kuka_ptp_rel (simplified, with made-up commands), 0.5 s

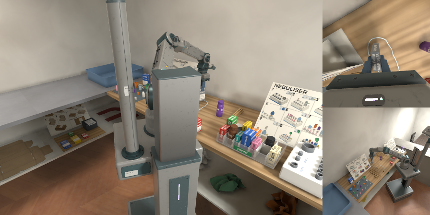R joints 17 60 -47 76 45 63 10, 518 -422 917, 0 -1 -100, -98 -19 0, 23. Torso joints 554. Base. Camera -677 177 1450, 86 -21 -46, -25 -97 -2

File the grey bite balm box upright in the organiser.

PTP_REL {A1 0.24, A2 -9.98, A3 -4.04, A4 9.49, A5 -4.18, A6 1.92, A7 -9.40}
GRIP(18.3)
